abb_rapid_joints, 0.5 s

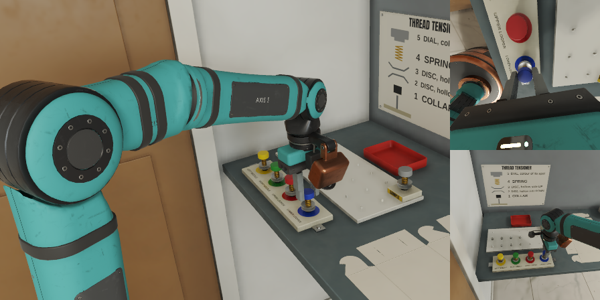R joints -33 0 110 0 70 117, 547 319 64, 0 0 -100, 99 11 0, 29. Camera 163 -444 600, 24 87 -43, 94 -32 -14
MoveAbsJ [-33.3,0.3,109.6,-0.1,70.0,117.0], vmax, fine, tool0;
g_MoveTo 29.0;

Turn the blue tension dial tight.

MoveAbsJ [-33.4,0.3,109.5,0.0,70.2,143.7], vmax, fine, tool0;
g_MoveTo 19.1;
